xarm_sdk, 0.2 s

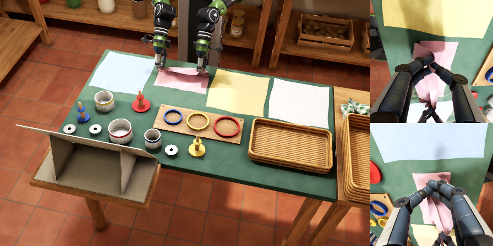R 411 -90 66, 15 0 -99, -99 0 -15, 0, tips 0 -4 144, 12 2 145, -12 4 146. L 394 94 67, 14 0 -99, 99 0 14, 0, tips 0 4 145, 12 -4 146, -12 -3 146. Base. Camera 1642 294 1187, -63 -13 -76, -23 97 1
right.set_servo_cartesian([410.8, -89.5, 66.3, -171.6, 0.0, -90.1])
right.set_gripper_position(0)
right.move_thumb(0.0, -4.2, 144.3)
right.move_index(11.5, 1.7, 145.4)
right.move_middle(-11.5, 4.5, 145.8)
left.set_servo_cartesian([393.7, 94.4, 67.2, 171.9, 0.2, 89.8])
left.set_gripper_position(0)
left.move_thumb(0.0, 3.7, 145.0)
left.move_index(11.5, -4.2, 146.2)
left.move_middle(-11.5, -2.9, 146.3)
base.move(0.0, 0.0, 0.0)

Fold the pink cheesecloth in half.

right.set_servo_cartesian([427.8, -89.7, 54.6, -171.5, -0.1, -90.1])
right.move_thumb(0.0, 26.7, 122.3)
right.move_index(11.5, -21.6, 131.5)
right.move_middle(-11.5, -20.5, 131.6)
left.set_servo_cartesian([406.0, 94.9, 55.0, 171.8, 0.2, 89.8])
left.move_thumb(0.0, -28.6, 122.3)
left.move_index(11.5, 21.5, 130.4)
left.move_middle(-11.5, 23.2, 130.3)
base.move(0.1, 0.0, 0.0)
